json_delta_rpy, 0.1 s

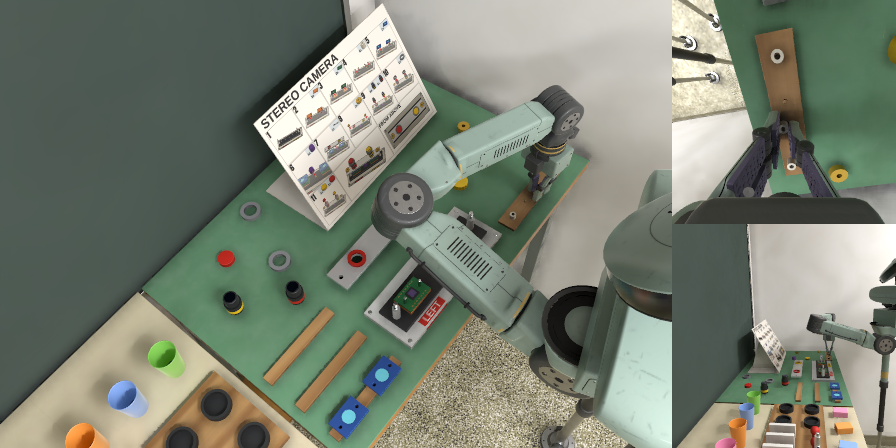R 365 -411 851, 0 0 -100, 89 -45 0, 10. Base. Camera 323 447 2007, 30 -45 -84, -91 -40 -11

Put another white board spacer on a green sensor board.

{"arm": {"position": {"x": 0.1, "y": 0.3, "z": 2.7}, "grip": 0.06}}
